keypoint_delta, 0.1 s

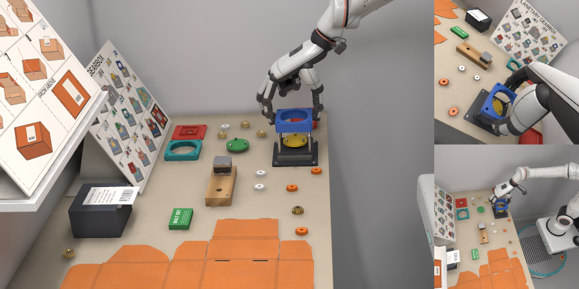R 127 763 1674, 1 100 -1, -99 1 12, 87, tips 21 12 177, 33 120 178, 9 120 178, -14 60 80, -31 59 73. Base. Camera 1677, -4 44 90, 100 9 0

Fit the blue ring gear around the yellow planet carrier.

R500502500486500501515499498t501516499i499491500m500491499r500500500l501500500
